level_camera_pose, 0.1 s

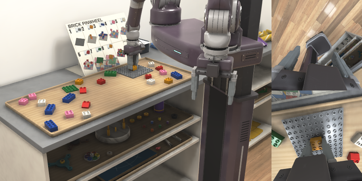R -22 707 1939, -1 100 0, 70 0 71, 30. L 220 462 998, 0 100 -1, -94 0 35, 94. Base. Camera 742, 0 40 92, 100 1 0
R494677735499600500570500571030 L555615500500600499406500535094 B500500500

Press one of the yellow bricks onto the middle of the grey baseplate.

R494678735499600500570500571000
